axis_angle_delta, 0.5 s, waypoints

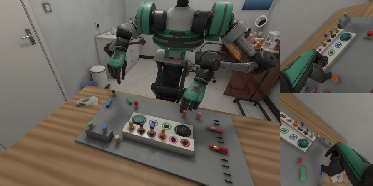R 428 -219 972, 0 0 -100, 100 1 0, 18, tips 15 24 124, 15 70 125, 6 43 75, -10 40 66, -21 39 59. L 435 105 878, -2 -10 -99, -95 32 -1, 18, tips 15 -24 125, 15 -70 125, 6 -44 74, -10 -40 66, -22 -39 59. Base. Camera 928 51 1292, -77 -26 -59, -32 95 0

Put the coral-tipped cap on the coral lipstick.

right position: -0.1 -0.1 0.0; rotation: -0.27 0.10 0.96 0.7; gripper: 1.8; thumb: 0.0 0.0 0.0; index: 0.0 0.0 0.0; middle: 0.0 0.0 0.0; ring: 0.0 0.0 -0.1; little: 0.0 0.0 0.0
left position: -3.0 1.3 -1.4; rotation: 0.95 -0.17 -0.27 5.9; gripper: 1.8; thumb: 0.0 0.0 0.0; index: 0.0 0.0 0.0; middle: 0.0 0.0 0.0; ring: 0.0 0.0 -0.1; little: 0.0 0.0 0.0
base: 0.0 -0.1 0.0
